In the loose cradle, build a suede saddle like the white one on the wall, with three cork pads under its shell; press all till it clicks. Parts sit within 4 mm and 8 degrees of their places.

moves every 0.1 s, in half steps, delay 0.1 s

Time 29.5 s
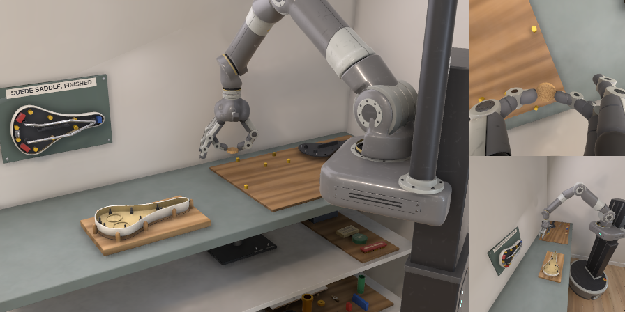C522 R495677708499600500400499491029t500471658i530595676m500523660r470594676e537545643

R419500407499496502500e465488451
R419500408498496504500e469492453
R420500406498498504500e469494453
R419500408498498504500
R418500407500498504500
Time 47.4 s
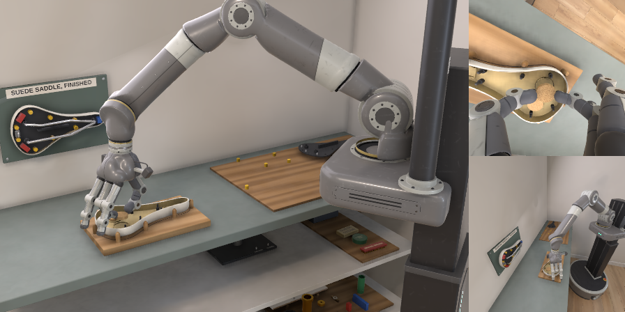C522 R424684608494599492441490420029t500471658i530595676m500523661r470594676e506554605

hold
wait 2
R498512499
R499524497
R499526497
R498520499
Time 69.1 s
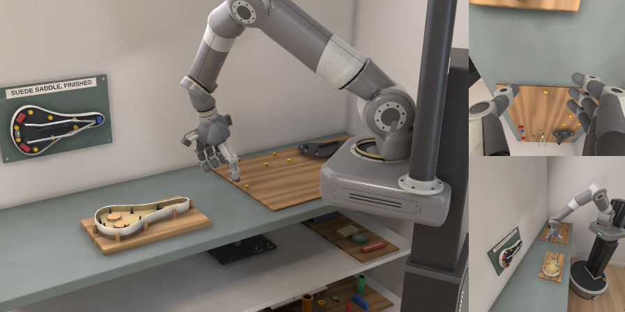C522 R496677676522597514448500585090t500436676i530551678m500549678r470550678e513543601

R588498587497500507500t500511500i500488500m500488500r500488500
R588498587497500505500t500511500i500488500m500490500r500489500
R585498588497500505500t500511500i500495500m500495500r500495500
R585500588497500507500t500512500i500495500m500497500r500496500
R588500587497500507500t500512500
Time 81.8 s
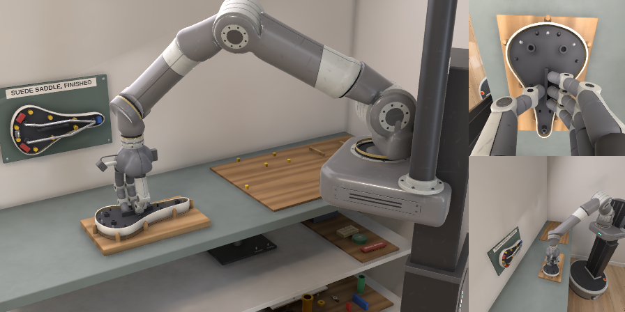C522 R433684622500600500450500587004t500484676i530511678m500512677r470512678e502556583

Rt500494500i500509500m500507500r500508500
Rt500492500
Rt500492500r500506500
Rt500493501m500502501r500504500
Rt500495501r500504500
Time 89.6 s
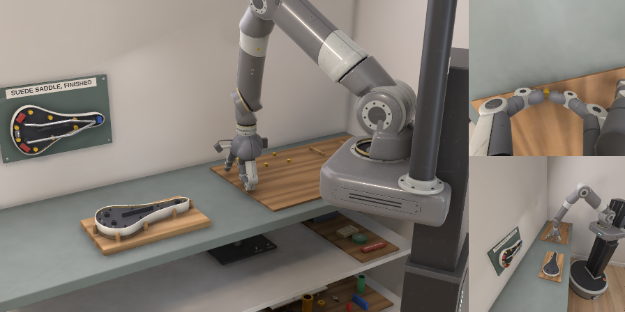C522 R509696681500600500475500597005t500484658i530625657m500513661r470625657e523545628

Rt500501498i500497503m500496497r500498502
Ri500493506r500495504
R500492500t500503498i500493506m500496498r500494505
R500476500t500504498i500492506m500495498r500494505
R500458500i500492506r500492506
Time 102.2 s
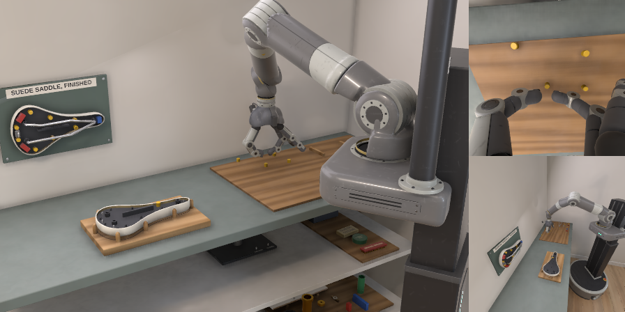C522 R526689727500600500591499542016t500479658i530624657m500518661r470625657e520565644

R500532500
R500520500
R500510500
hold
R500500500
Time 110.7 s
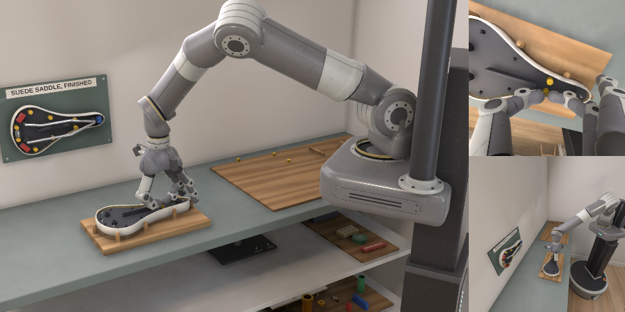C522 R449687628500600500569500572006t500483658i530600675m500513660r470595676e503556572

Rt500499500i500517489m500503500r500519490
Ri500518487r500518489
Ri500512491r500512491
R500492500i500509493r500507495
R502484501i500506495
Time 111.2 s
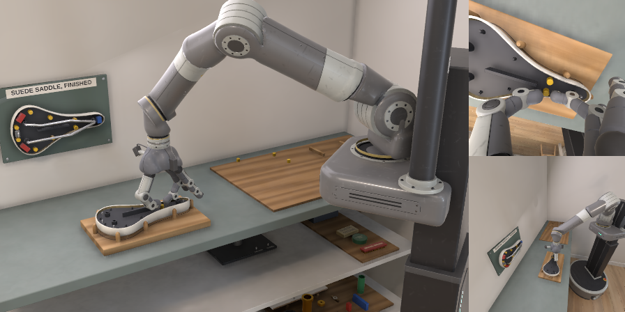C522 R449687628500600500569500572012t500481658i530618662m500516660r470612667e503556572

R502486501
R505492504501498498500i500501499r500505496
R510498511504498495500i500504496r500505496
R516500518507500494500r500505496
R514506513r500505495
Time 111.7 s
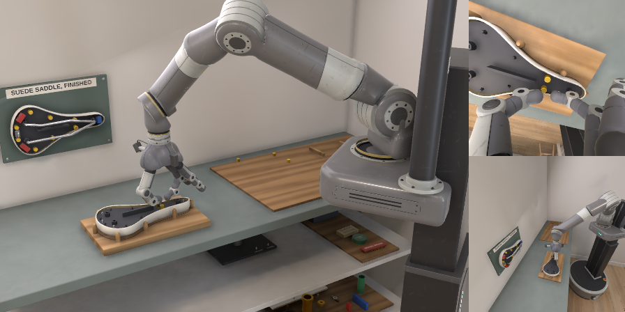C522 R451684630502600502569497573012t500481658i530622660m500516660r470620661e504555571

R506514505502500496500
R500522500i500503497
R496526498
R499530497i500503497
R500536500t500497504
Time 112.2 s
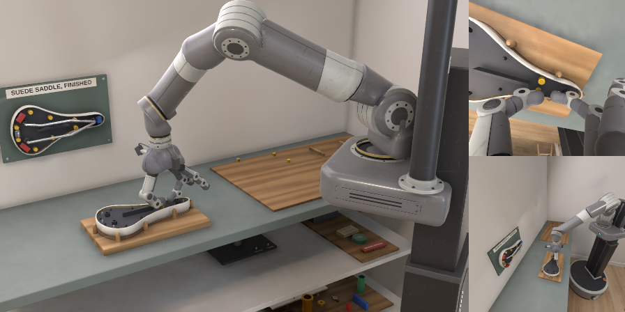C522 R452687631503600503569495573009t500484654i530621660m500516660r470624657e503558571

R502536501t500495506
R505530504t500493509i500503497
R506516507t500491511
R507502508t500490512
R507486508t500489512i500503497
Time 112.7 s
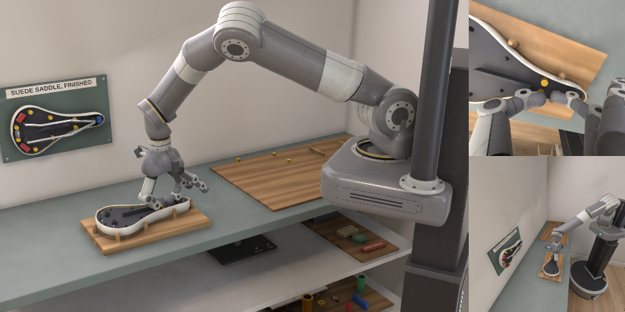C522 R451687630503600503568496573007t500485653i530620661m500516660r470625657e503557572

R505472504t500490511
R501466503498500504500t500492507i500503497
R502466501495500506500t500501499i500503497
R502476501494500504500t500505495i500503497
R499488502t500505494i500503497
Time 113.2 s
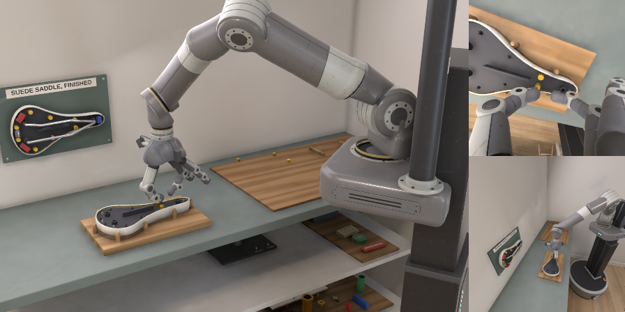C522 R452680631501600501569498573017t500476664i530618663m500516660r470625657e506552573

hold
R500498500t500502498i500505496
hold
Ri500506495
Ri500505496
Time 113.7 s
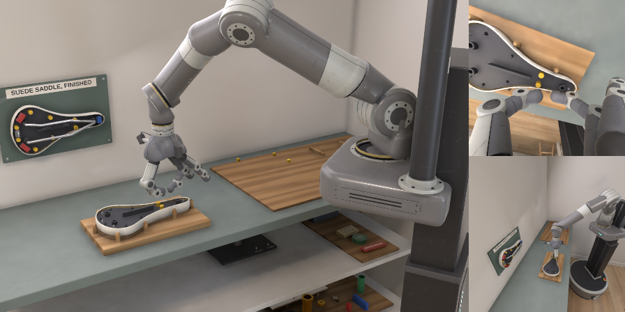C522 R452679631500600500569500573012t500481658i530619662m500516660r470625657e506551573

Ri500505496
hold
hold
R510494511t500498500m500502500
R523486526500496500500i500502498
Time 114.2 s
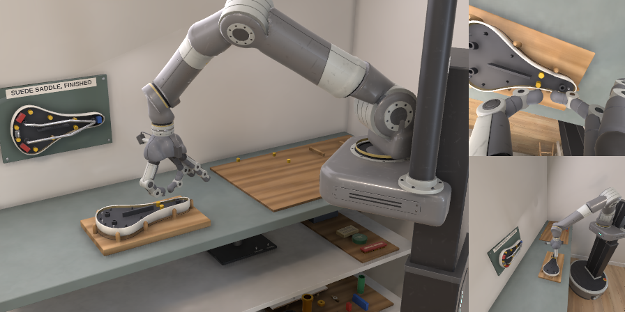C522 R453679632500600500568500573012t500481658i530623659m500516660r470625657e506551573

R542488548500490500500
R562496566500488500500
R574500583500486500500i500503497
R581500591500484500500e513482561
R582500593500484500500
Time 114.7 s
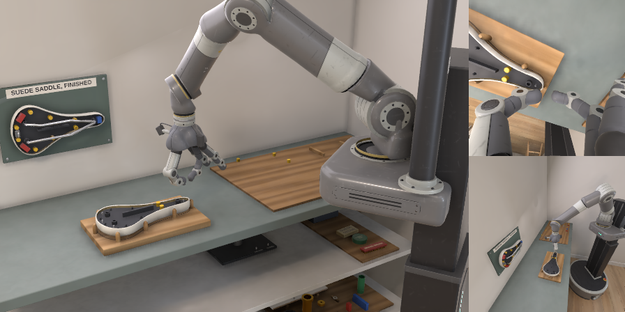C522 R468677649500600500560500580015t500479658i530623659m500518660r470625657e510545583

R583500592500484500500
R581498592500484500500
R582500593500484500500
R582500593501482498500
R581500591501484498500
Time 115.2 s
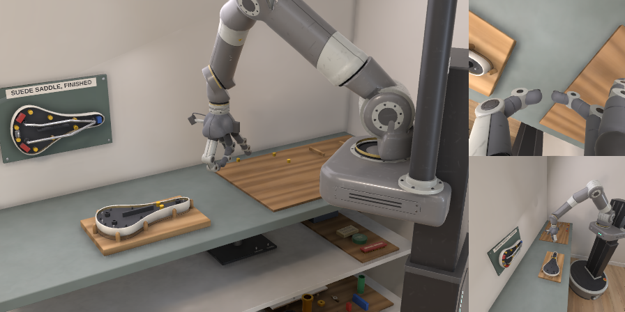C522 R493677677500600500545500589015t500479658i530623659m500518660r470625657e517541608

R581498592500484500500
R582498593500484500500
R583500592500484500500
R582500593502484501500
R581500591502484501500e531516567
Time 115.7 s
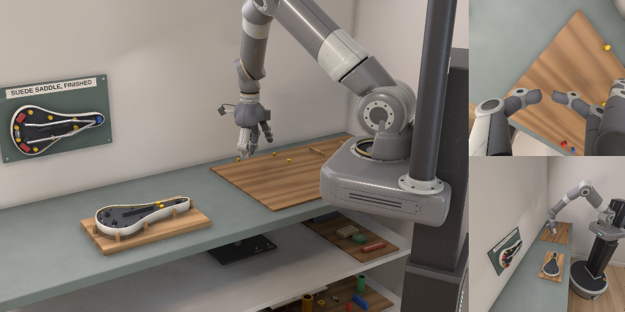C522 R514677700500600499532501595015t500479658i530623659m500518660r470625657e524542624

R583500592500484500500
R581500592501484498500
R581500592503484499500
R576502584502484501500
R569506574502486501500
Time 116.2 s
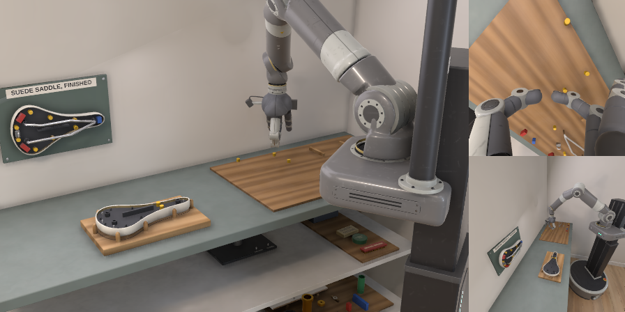C522 R538677727500600500514500599015t500479658i530623659m500518660r470625657e537550648

R549526556502492501500
R529544533500494500500
R513542515
R503530503
R500516500
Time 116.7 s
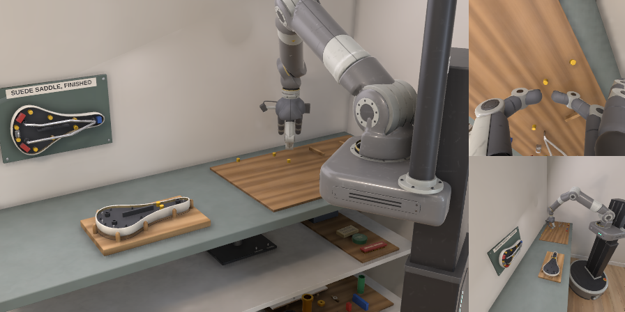C522 R546686736500600499509501600015t500479658i530623659m500518660r470625657e541558657

R498506499
hold
hold
R501500498
hold
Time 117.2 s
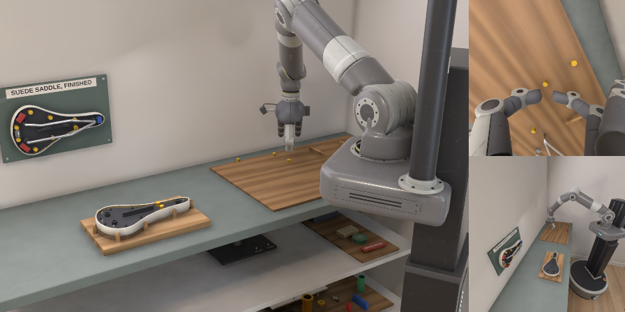C522 R546687736500600500509500600015t500479658i530623659m500518660r470625657e541558657

R500500500
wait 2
R500512500
R499524497
R499534497
R499538497
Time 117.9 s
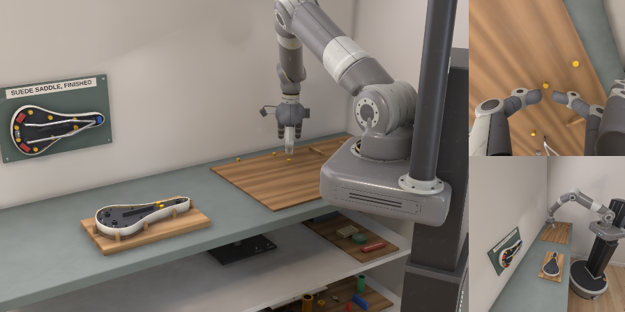C522 R546689736500600500509500600015t500479658i530623659m500518660r470625657e541560658

R501532498
R500520500
R500508500
hold
hold
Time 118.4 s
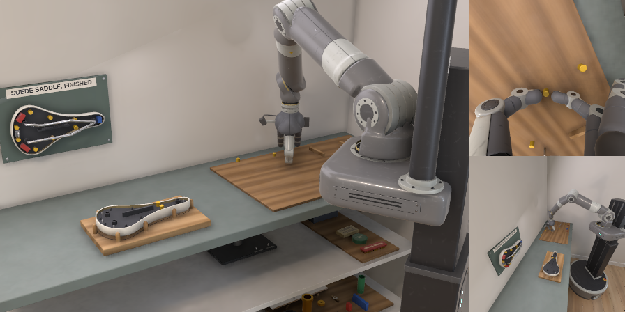C522 R546696735500600500509500600015t500479658i530623659m500518660r470625657e540564660

R500500500
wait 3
Rt500505500i500502498m500495500
hold
Rt500505500m500495500
Rt500504500m500495500
Rt500504500m500495500
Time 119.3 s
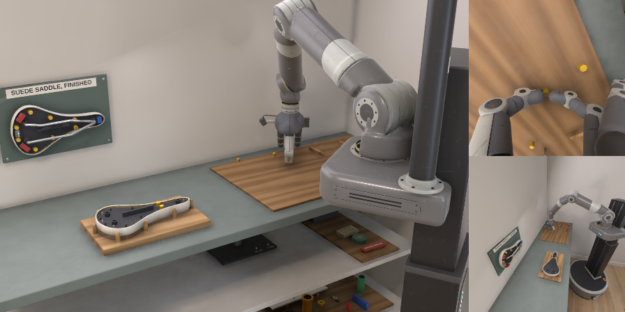C522 R546696735500600500509500600005t500484658i530621660m500513661r470625657e540564660

Rt500500499m500498498r500499501
Rt500501498i500501499m500495496r500496504
Ri500498501r500495505
R500492500t500504498i500497502m500494498r500493506
R500478500i500497502m500494498r500493506
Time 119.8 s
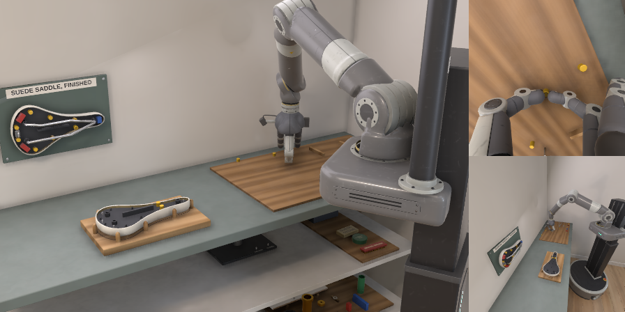C522 R546696735500600500509500600004t500484658i530616665m500512660r470620661e541563660

R500458500i500499501m500493497r500494505
R500440500t500505497i500500499m500492496r500494504
R500442500t500506497i500499500
R500458500i500497502m500491495r500496503
R498478499t500507496i500492505r500492505
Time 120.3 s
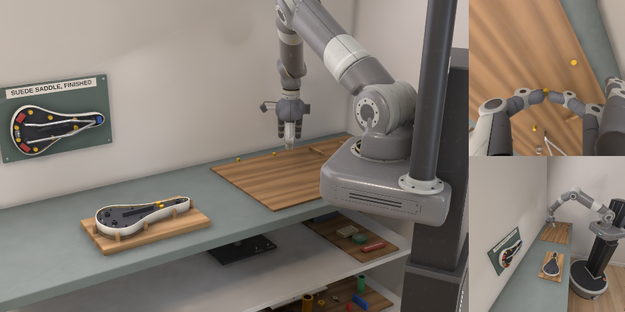C522 R546683735500600500509500600004t500484658i530611667m500511660r470612667e542555656

R498492499
R500496500i500493504r500496502
Ri500494503r500496502
Ri500494503r500495502
hold
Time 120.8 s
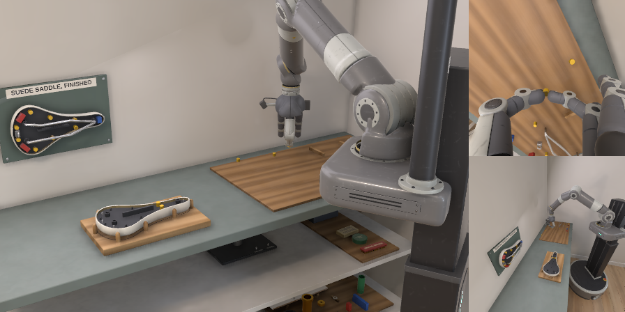C522 R546682735500600500509500600004t500484658i530600674m500511660r470600674e542555655

Ri500495502r500495502
Rr500495502
hold
R497492497
R493480492
R475474477
R450480455500502500500e469476457
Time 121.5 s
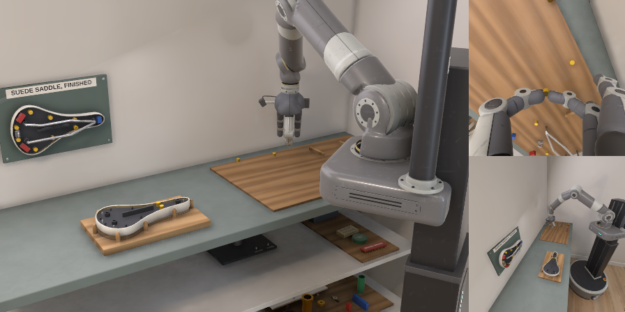C522 R545679734500600500509500600004t500484658i530595676m500511660r470595676e541553654

R428490436500504500500
R416496424
R411498417500502500500
R411500417500504500500
R409500416
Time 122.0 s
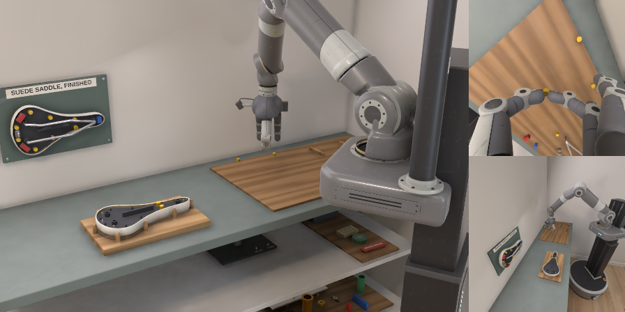C522 R523677715499600501512499599004t500484658i530595676m500511660r470595676e532546639

R409502416498502499500
R409500416498504499500
R411500417
R411500417500502500500
R411500417500504500500e466504436
